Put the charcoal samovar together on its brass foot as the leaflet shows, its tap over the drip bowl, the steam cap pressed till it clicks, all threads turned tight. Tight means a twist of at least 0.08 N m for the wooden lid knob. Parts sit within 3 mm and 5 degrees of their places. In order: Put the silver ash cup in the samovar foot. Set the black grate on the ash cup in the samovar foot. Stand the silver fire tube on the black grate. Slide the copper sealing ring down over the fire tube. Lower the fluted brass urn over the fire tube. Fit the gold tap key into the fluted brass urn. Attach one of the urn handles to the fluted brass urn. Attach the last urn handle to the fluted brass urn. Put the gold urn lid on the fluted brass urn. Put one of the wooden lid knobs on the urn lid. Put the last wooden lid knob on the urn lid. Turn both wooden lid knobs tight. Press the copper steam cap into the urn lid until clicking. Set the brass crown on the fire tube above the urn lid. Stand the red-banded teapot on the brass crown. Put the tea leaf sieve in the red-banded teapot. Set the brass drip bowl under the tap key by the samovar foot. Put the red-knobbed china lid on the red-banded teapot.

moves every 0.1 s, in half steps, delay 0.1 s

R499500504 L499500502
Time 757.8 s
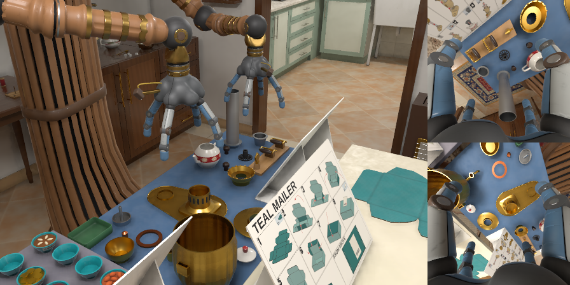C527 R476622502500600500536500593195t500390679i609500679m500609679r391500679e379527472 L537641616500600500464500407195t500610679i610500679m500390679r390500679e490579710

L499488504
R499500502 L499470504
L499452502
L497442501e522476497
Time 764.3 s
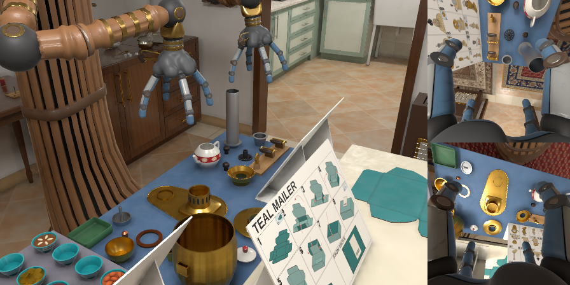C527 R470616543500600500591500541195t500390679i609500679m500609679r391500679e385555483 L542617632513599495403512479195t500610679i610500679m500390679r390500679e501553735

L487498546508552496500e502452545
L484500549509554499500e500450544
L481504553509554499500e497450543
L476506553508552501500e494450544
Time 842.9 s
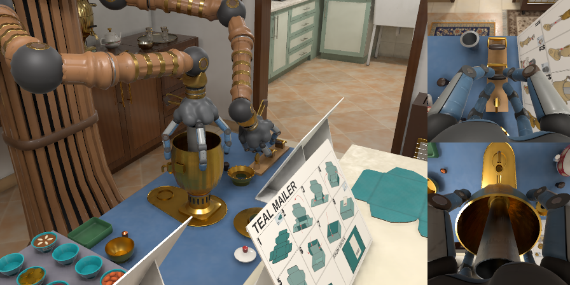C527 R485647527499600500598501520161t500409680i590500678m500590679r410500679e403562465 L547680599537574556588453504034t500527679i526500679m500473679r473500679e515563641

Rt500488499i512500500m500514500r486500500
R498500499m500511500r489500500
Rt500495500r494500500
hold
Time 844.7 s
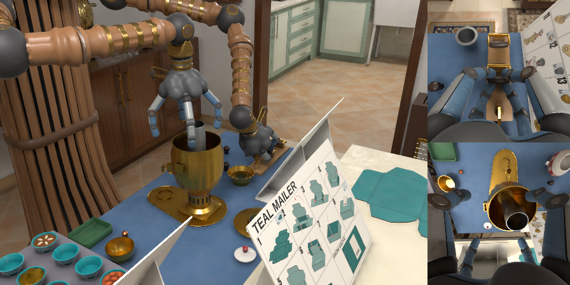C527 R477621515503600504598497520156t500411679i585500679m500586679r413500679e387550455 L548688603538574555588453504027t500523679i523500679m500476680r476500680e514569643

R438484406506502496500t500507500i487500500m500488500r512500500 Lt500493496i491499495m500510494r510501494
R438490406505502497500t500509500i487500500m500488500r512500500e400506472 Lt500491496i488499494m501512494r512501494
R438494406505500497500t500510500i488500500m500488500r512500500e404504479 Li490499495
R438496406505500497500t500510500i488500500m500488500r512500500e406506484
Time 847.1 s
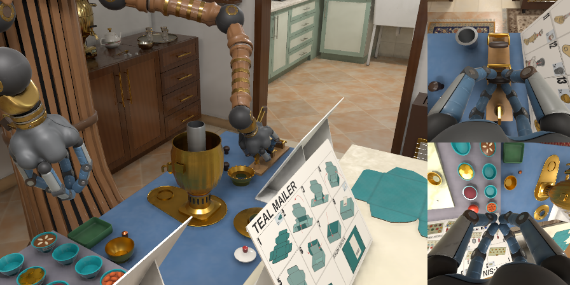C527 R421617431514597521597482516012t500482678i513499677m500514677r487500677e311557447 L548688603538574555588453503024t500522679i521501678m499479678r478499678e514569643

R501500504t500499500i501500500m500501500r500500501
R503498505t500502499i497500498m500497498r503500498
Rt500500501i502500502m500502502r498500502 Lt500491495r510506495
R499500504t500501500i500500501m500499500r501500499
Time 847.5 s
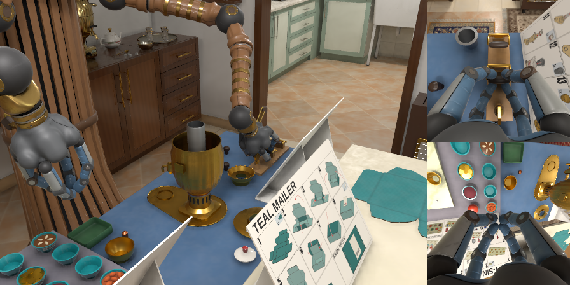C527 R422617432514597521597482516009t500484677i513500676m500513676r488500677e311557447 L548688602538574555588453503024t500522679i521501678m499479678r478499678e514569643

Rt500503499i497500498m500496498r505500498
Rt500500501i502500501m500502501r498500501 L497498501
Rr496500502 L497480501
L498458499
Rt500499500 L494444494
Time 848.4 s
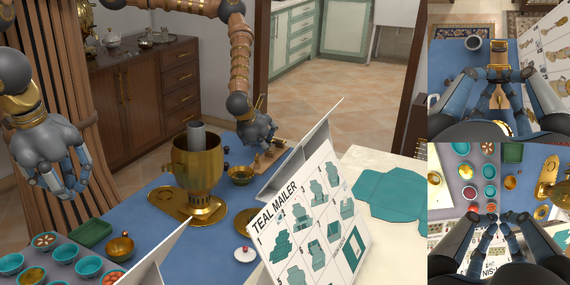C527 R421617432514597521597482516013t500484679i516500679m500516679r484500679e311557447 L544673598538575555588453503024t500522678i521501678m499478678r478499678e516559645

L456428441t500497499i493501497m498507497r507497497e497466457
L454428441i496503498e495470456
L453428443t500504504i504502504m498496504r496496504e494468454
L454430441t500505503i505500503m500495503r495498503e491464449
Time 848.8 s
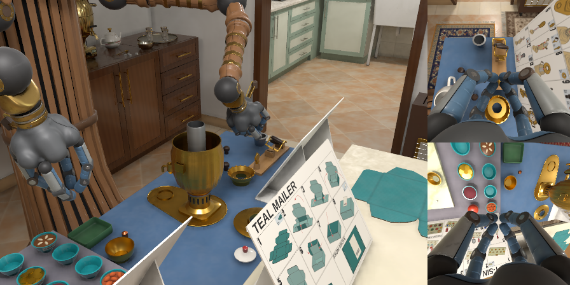C527 R421617432514597521597482516013t500484679i516500679m500516679r484500679e311556447 L535656585538575555588453503008t500514675i513500674m500487674r487502674e516551637

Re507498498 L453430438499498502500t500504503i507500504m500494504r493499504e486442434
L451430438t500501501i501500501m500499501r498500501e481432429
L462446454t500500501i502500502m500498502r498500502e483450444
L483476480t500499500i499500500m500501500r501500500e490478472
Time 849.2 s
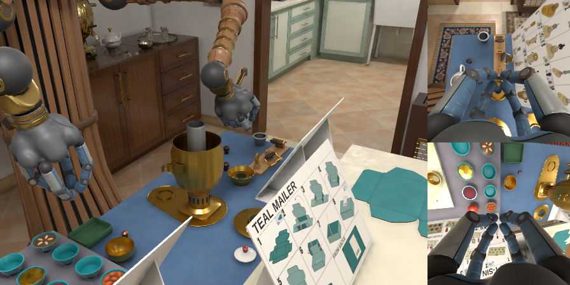C527 R422617432514597521597482516013t500484679i516500679m500516679r484500679e311557447 L525641572537575554588453504018t500519678i518500678m500481678r481500678e513540625

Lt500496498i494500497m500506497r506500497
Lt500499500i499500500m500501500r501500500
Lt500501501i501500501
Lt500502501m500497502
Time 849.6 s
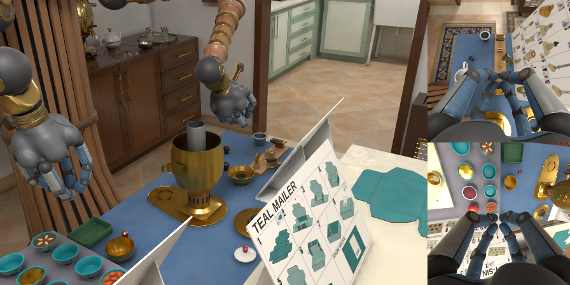C527 R422617432514597521597482516013t500484679i516500679m500516679r484500679e311556447 L523637569537575555588453504012t500516678i515500677m500485677r484500677e512537622

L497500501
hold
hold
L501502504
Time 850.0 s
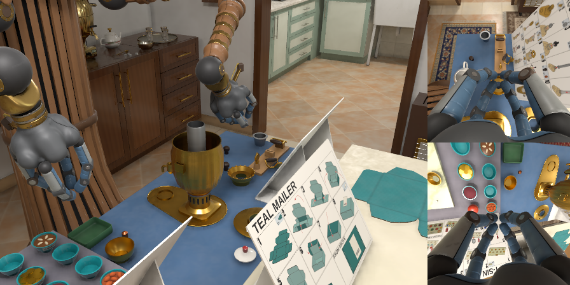C527 R421617432514597521597482516013t500484679i516500679m500516679r484500679e311556447 L522637569537575555588453504016t500518679i518500679m500482679r482500679e512537622

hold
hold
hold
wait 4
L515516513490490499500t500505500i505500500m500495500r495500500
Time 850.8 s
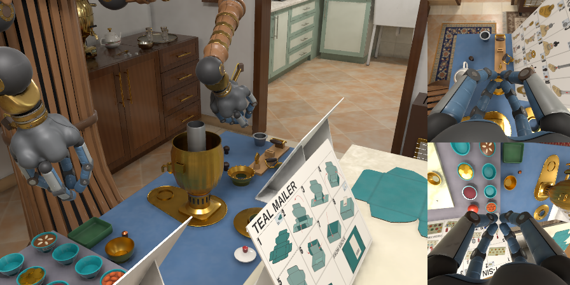C527 R422617432514597521597482516013t500484679i516500679m500516679r484500679e311556447 L522637569537575555588453504016t500518679i518500679m500482679r482500679e512537622

L533532528478480497500t500510500i511500500m500490500r489500500
L553548543469470498500t500510500m500490500
L565558553465462499500e520528595
L572562557463458498500
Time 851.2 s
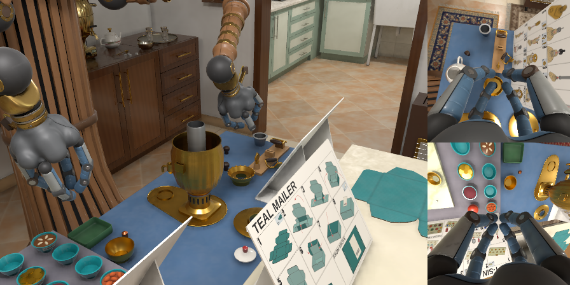C527 R421617432514597521597482516013t500484679i516500679m500516679r484500679e311556447 L529644573531582549586454522032t500526679i525500679m500475679r474500678e515540633

L572562557465458499500
L568566556466456501500
L560572555467456504500e497554594
L548578552468454507500e491562579
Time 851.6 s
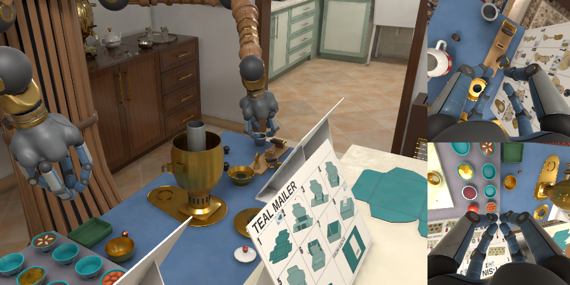C527 R422617432514597521597482516013t500484679i516500679m500516679r484500679e311557447 L544658585517592535572465559038t500529679i529500679m500472679r471500679e518550655

L534582545470454507500e485570571
L514588536472456508500e483572560
L498586527477460507500e480572548
L488566517483470507500e484556530
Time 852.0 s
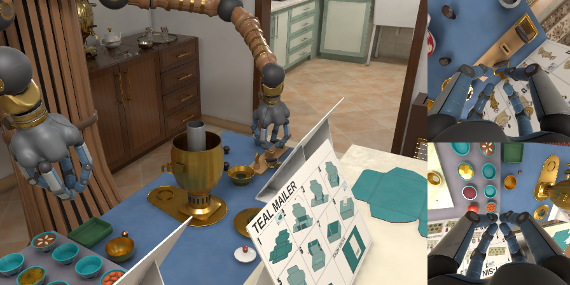C527 R422617432514597521597482516013t500484679i516500679m500516679r484500679e311556447 L551676593502598517548484586038t500529679i529500679m500471679r471500679e515564670

L487544508490480505500e489536515
L491522503495490503500e494518504
Le498506499
L499502502
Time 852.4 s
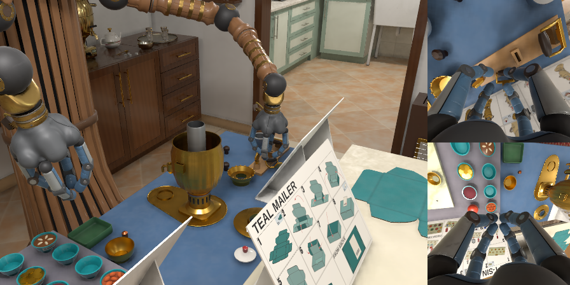C527 R422617432514597521597482516013t500484679i516500679m500516679r484500679e311556447 L549686595496599509533493594038t500529679i529500679m500471679r471500679e512573675

hold
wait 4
L501500504
L500500506
hold
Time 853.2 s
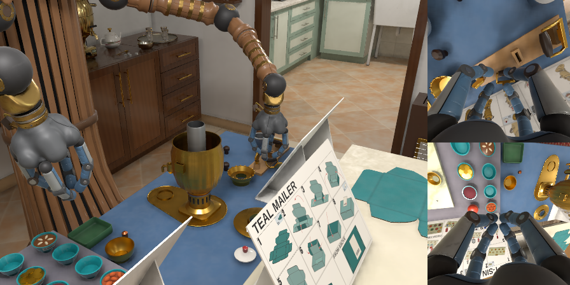C527 R422617432514597521597482516013t500484679i516500679m500516679r484500679e311556447 L549686595496600509533493594038t500529679i529500679m500471679r471500679e512573676

hold
hold
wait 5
L499506502492500504500
L499512504487498508500
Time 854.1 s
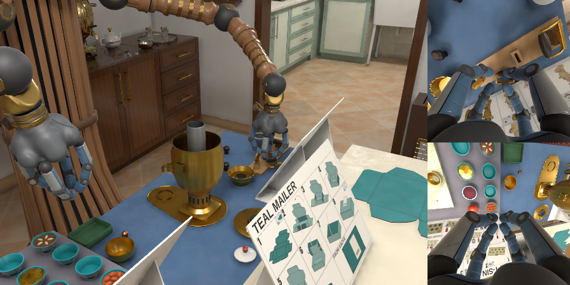C527 R422617432514597521597482516013t500484679i516500679m500516679r484500679e311556447 L549686595495600508534494594038t500529679i529500679m500471679r471500679e512573676

L500514506486498512500
L499514504486498510500
L499518504492500506500
L499524504
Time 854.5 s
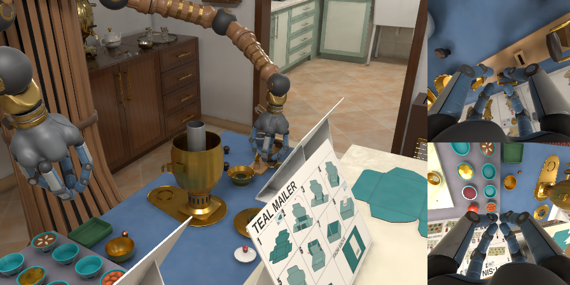C527 R422617432514597521597482516013t500484679i516500679m500516679r484500679e311556447 L549689596488599498532506595038t500529679i529500679m500471679r471500679e510578680

L497526501
L499524502e500508487
L499514502e501502490
Le502500492
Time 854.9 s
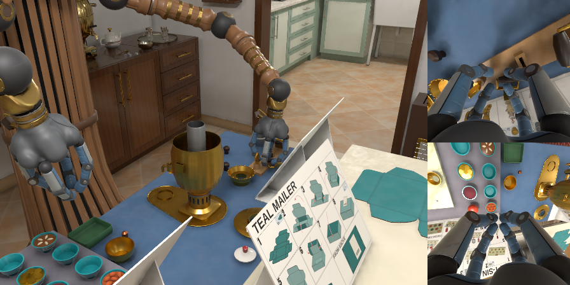C527 R422617432514597521597482516013t500484679i516500679m500516679r484500679e311556447 L549694596487599498533506594038t500529679i529500679m500471679r471500679e509581679

hold
Lt500498500i497500500m500503500r502500500
Lt500492500i491500500m500508500r508500500
Lt500493500i494500500m500506500r506500500
Lt500496499i494500498m500506498r506500498
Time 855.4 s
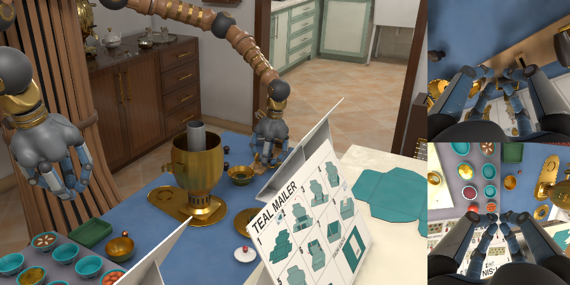C527 R422617432514597521597482516013t500484679i516500679m500516679r484500679e311556447 L549694596487599498533506594030t500525679i525500679m500475679r474500679e509581679

Lt500496497i492500495m500508495r509501495
Lt500494496i491500494m500510494r511501494
Lm500508496r509502495
Lt500492496i495500498r508502496
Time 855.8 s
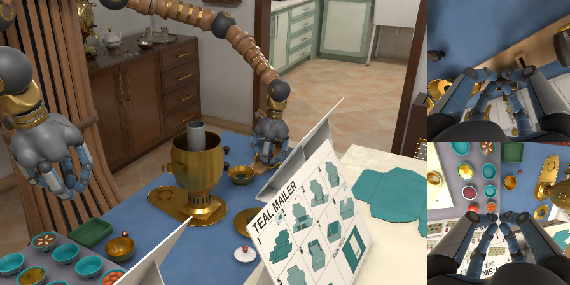C527 R422617432514597521597482516013t500484679i516500679m500516679r484500679e311556447 L549694596487599498533506594023t500523678i516500674m500481676r479498677e509581679

Lt500493497i499500500m499503499r505503498
Lt500495498i501500502m500501500r503504499
Li501500501
Lt500494497i499500500m500502499r505505498
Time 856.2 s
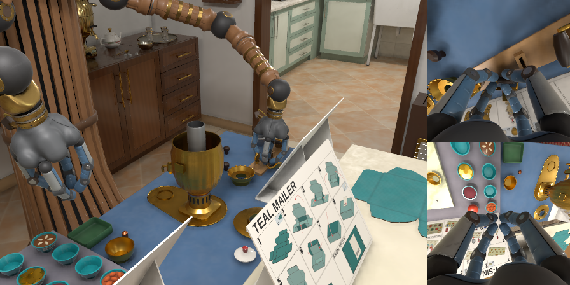C527 R422617432514597521597482516013t500484679i516500679m500516679r484500679e311556447 L549694596487599498532506594022t500523678i515500675m500482676r478498677e509581679

Lt500493497m500503499r507505497
Lt500492496i497500498m500504498r508505496
L499496502
L499490502
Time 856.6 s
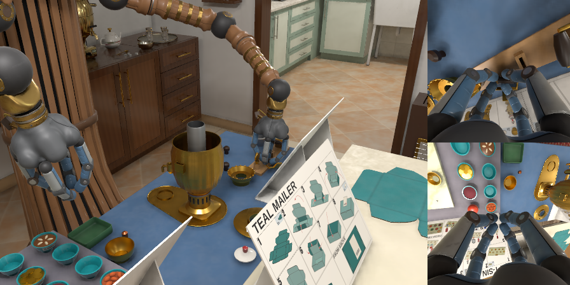C527 R422617432514597521597482516013t500484679i516500679m500516679r484500679e311556447 L549694596487599498533506594021t500523678i515500675m500482676r479499677e509581679

L499486502m500502499r508506496
L497484501m500504498
L495480503t500497499i499500500r508500497
L494476506r508500496
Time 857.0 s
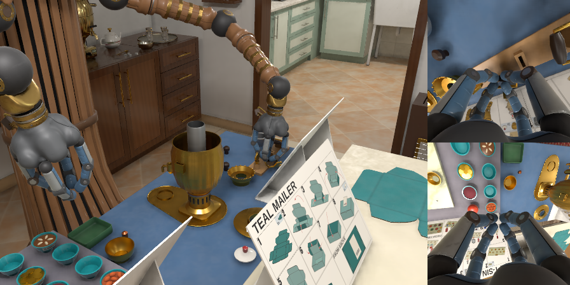C527 R422617432514597521597482516013t500484679i516500679m500516679r484500679e311556447 L548690596488599498533506594013t500519676i513500673m500486674r480500677e509579680

L491472508
L491470510e502480513
L491476508t500498500i498500500m500503500r503501499e504480508
L494484504t500504503i507500505m500492505r492500505e504486501
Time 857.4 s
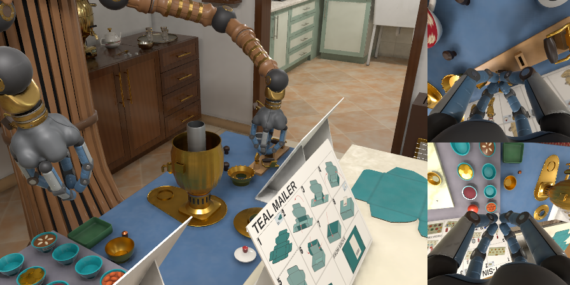C527 R422617432514597521597482516013t500484679i516500679m500516679r484500679e311556447 L547684597488599498533506594009t500516675i512500674m500487674r487500674e509576684

L495494503t500502503i505500505m500495505r495500505
Lt500503503i507500504m500494504r494500504
Lt500499499i499500499m500502499r501500499
Lt500499500i499500500m500501500r501500500
Lt500498499i497500499m500503499r502500499
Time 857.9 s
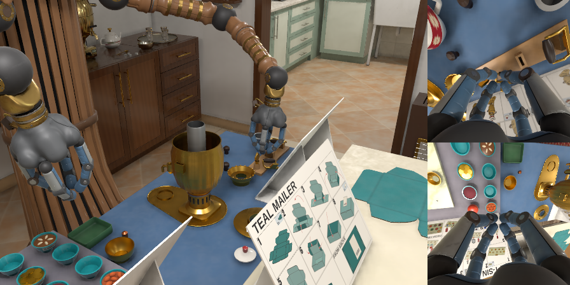C527 R422617432514597521597482516013t500484679i516500679m500516679r484500679e311556447 L546683597488599498533506594018t500519679i518500679m500481679r481500678e510574685

Lt500496499i494500498m500506498r506500498
L499498502t500495498i491500496m500508496r508500496
L497482501t500498499i496500498m500504498r504500498
L496460499501496498500t500506501i506500501m500494501r495500501
L490448491501480496500t500510502i512500503m500488503r489500503
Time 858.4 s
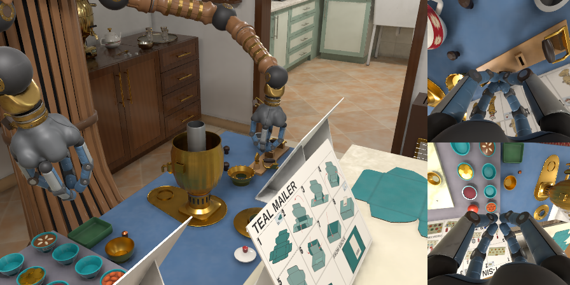C527 R422617432514597521597482516013t500484679i516500679m500516679r484500679e311556447 L546681597487599498532506594006t500514677i512500676m500488676r487500675e510573685

L483448482502464494500t500510502i512499503m500488503r489500503e508468502
L476464475505456491500
L473484472505454491500
L475502475502456492500
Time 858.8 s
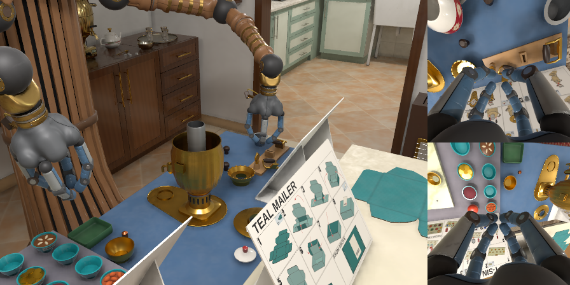C527 R422617432514597521597482516013t500484679i516500679m500516679r484500679e311557447 L543670594493600498510503599029t500524679i523500679m500476679r477500678e511567687

L481512481502460492500
L487514489502468494500e504504482
L491510495501480496500
L496504499501490498500
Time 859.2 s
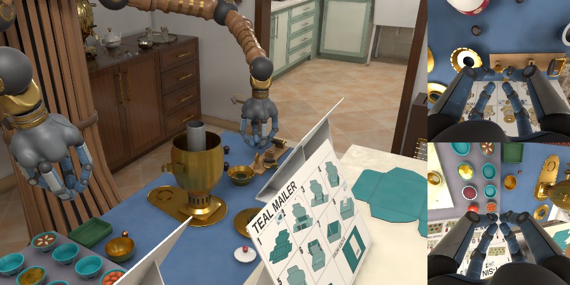C527 R422617432514597521597482516013t500484679i516500679m500516679r484500679e311556447 L539672589499600499483501598030t500525679i525500679m500475679r476500679e511568685

hold
L499500502
hold
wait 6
L497520501500506500500
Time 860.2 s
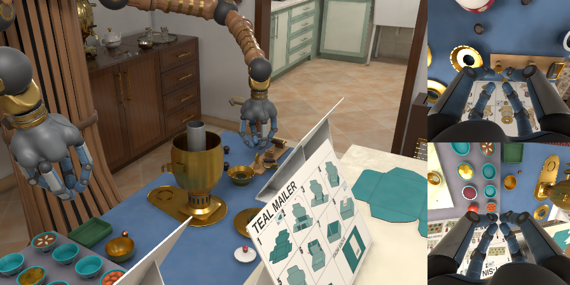C527 R422617432514597521597482516013t500484679i516500679m500516679r484500679e311556447 L539672589500600500476500597030t500525679i525500679m500475679r476500679e511568684

L498538499500512500500
L498546499500510500500
L499546502501506498500
L497540501
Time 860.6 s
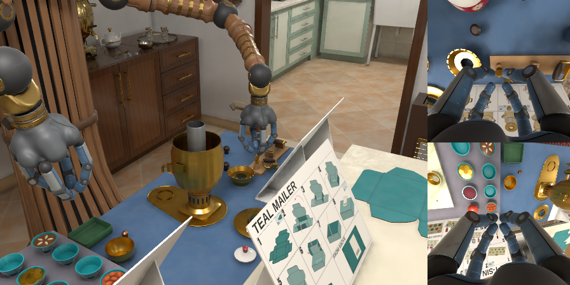C527 R422617432514597521597482516013t500484679i516500679m500516679r484500679e311556447 L538677588499600500481500598030t500525679i525500679m500475679r476500679e511572682

L497528501
L499514502
hold
hold
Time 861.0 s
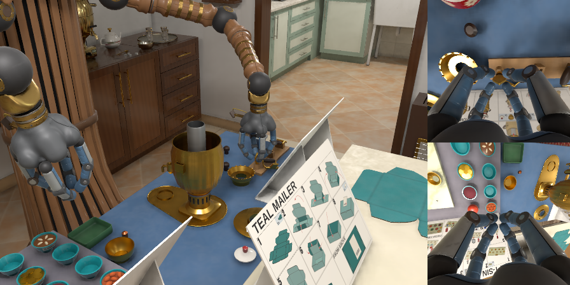C527 R422617432514597521597482516013t500484679i516500679m500516679r484500679e311556447 L538685588500600500483500599030t500525679i525500679m500475679r476500679e510576681

Lt500497500i497500500m500503500r502500500
Lt500495500i495500500m500505500r504500500
Li495500500m500505500
Lt500495500i494500500m500506500r505500500
Lt500495500i494500500m500506500r505500500
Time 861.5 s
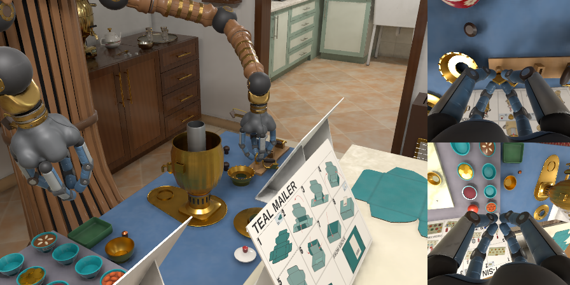C527 R422617432514597521597482516013t500484679i516500679m500516679r484500679e311556447 L538685588500600500483500599022t500521679i520500679m500479679r479500679e510576681

Lt500495500i494500500m500506500r505500500
Lt500495500i494500499m500506499r505500500
Lt500497500i499500499m500501499r505500500
Lt500498498i495500497m501505497r504500497
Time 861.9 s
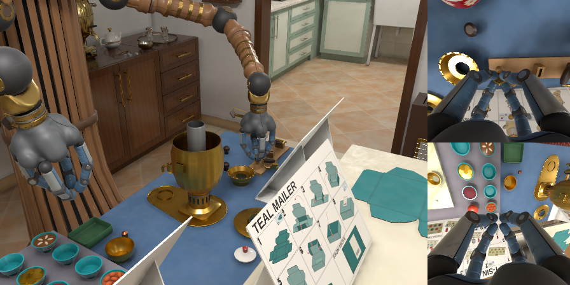C527 R422617432514597521597482516013t500484679i516500679m500516679r484500679e311556447 L538685588500600500483500599012t500516679i515500680m499484680r483500680e510576681

Lt500495497i491499495m501509495r508500495
Lt500492495i487499493m501514493r511501492
Lm501512494
Lm503511494r509503495
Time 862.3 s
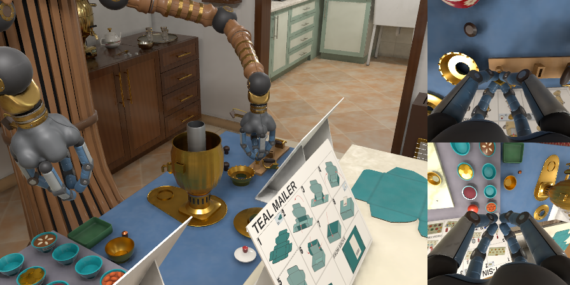C527 R422617432514597521597482516013t500484679i516500679m500516679r484500679e311556447 L538685588500600500483500599008t500514678i513501678m498487678r486499677e510576681

Li490497494
Li490496495
Lm503510495r509504496
hold
L499498502
L499478502e507480498
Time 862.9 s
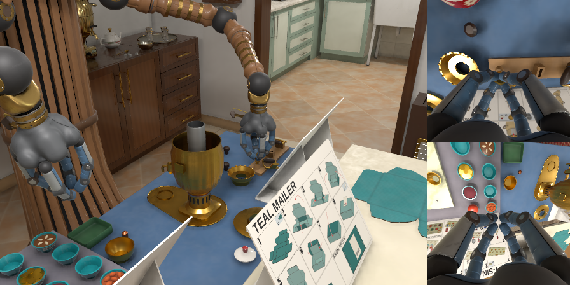C527 R422617432514597521597482516013t500484679i516500679m500516679r484500679e311556447 L538685588500600500483500599008t500514678i513502678m498487678r486499678e510576681

L497458501i490495494m504510494r509505495e510466503
L490446499
L477440493
L457438484498500499500
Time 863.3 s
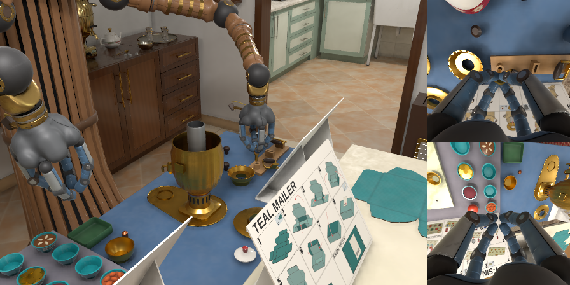C527 R422617432514597521597482516013t500484679i516500679m500516679r484500679e311557447 L537675588501600500483500599008t500514678i513501678m498487678r486499678e511571683

L437440475
L423442473499500497500i491494495m505510495r509506495e508472490
L418442473499500497500e508470488
L415448477498498499500e508472488
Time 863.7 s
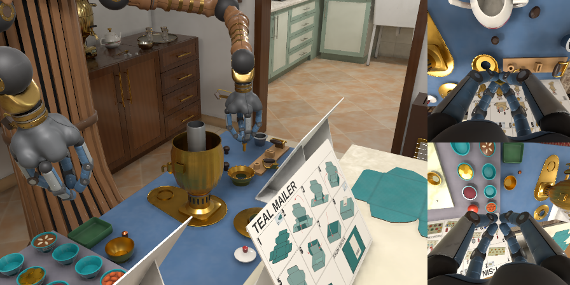C527 R422617432514597521597482516013t500484679i516500679m500516679r484500679e311556447 L523661582503600499483502599008t500514678i513501678m498487678r486499678e512565684

L412452480498498499500
L410456479498500499500i491493495m506510494r509507495
L408460480498500499500
L406466480497498497500
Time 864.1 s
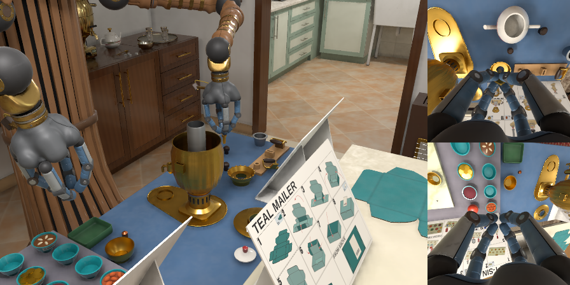C527 R422617432514597521597482516013t500484679i516500679m500516679r484500679e311556447 L504651577505600497482504598008t500514678i513501678m498487678r486499678e514560681

L404472477e510494457
L403478475498500499500e510494442
L404482471497498497500
L406490465497498497500
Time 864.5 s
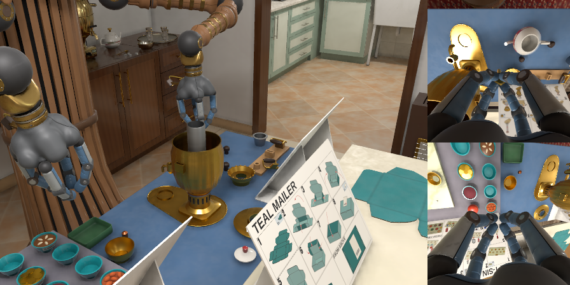C527 R421617432514597521597482516013t500484679i516500679m500516679r484500679e311556447 L483645571507600495481506598008t500514678i513501678m498487678r486499678e515559672

L409498456497498497500
L420508442497498497500e499520394
L432516432497500497500e494520391
L450520427497500497500m507510495e487524399
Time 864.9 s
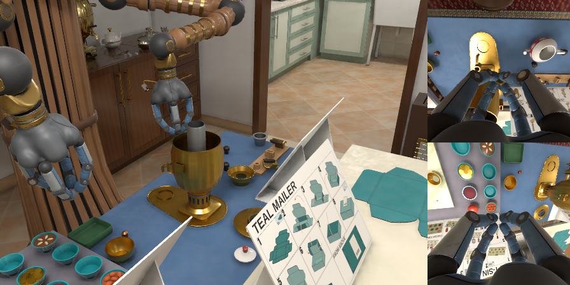C527 R422617432514597521597482516013t500484679i516500679m500516679r484500679e311556447 L467644562510599493479509597008t500514678i513501678m498487678r486499678e516563653

L471522427497498497500e486520415
L486518445e488512441
L495512465496500499500e490510465
L501506485e497502489
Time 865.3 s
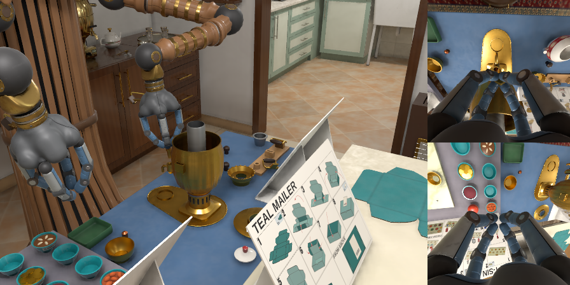C527 R422617432514597521597482516013t500484679i516500679m500516679r484500679e311556447 L459649545513599493479510597008t500514678i513501678m499487679r486499678e513568634

L501502498
hold
hold
hold
hold
